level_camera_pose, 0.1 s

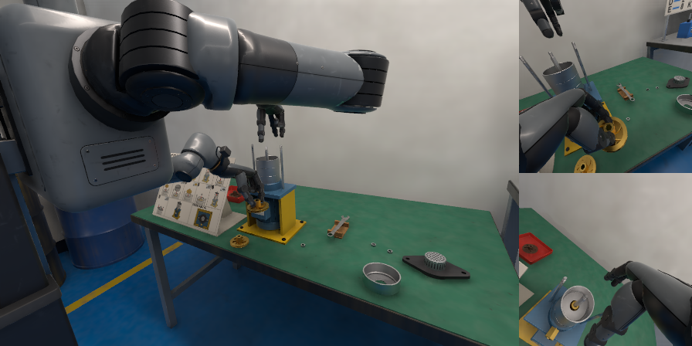R 29 103 820, 2 100 0, 55 -1 83, 96, tips 17 -11 122, 29 105 124, 6 104 125, -13 40 66. L -33 271 673, 32 91 -24, -61 1 -79, 5, tips 17 -31 124, 25 -61 125, 6 -45 64, -14 -42 57. Base. Camera 456, -2 27 96, 100 8 0
R507526455502600500555499583096t500500500i500500500m500500500r500500500 L492568418532591476439501421005t500500500i500500500m500500500r500500500 B500500500

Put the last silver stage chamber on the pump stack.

R515526445501600499553500585096t500499500i499500500 L493554420526592469424500435000t504487496i499512495
